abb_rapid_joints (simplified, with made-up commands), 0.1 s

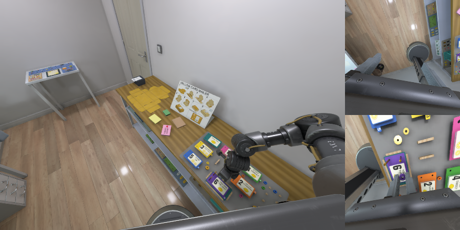R joints 68 51 -117 125 -58 -36 -57, 302 -320 108, 0 0 -100, 55 -84 0, 16. L joints -1 134 12 121 -71 41 134, 349 468 570, 0 0 -100, 0 -100 0, 110. Torso joints 921. Base. Head -7 46. Camera 130 -10 818, 69 -9 -72, -12 -99 0
T_ROB_R: MoveAbsJ [68.0,51.1,-117.0,124.5,-58.2,-35.6,-56.7], v10, fine, tool0;
T_ROB_R: g_MoveTo 16.3;
T_ROB_L: MoveAbsJ [-0.6,134.0,11.5,121.3,-70.7,41.5,133.6], v10, fine, tool0;
T_ROB_L: g_MoveTo 110.0;
Set_torso [921.1];
Set_base [0.0,0.0,0.0];
Set_head [-7.1,45.9];

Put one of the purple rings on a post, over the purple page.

T_ROB_R: MoveAbsJ [68.9,47.4,-115.5,120.6,-59.4,-32.6,-55.7], v300, fine, tool0;
T_ROB_R: g_MoveTo 10.4;
T_ROB_L: MoveAbsJ [-0.5,134.0,11.6,121.5,-70.7,41.6,133.8], v10, fine, tool0;
Set_base [0.2,0.0,0.0];
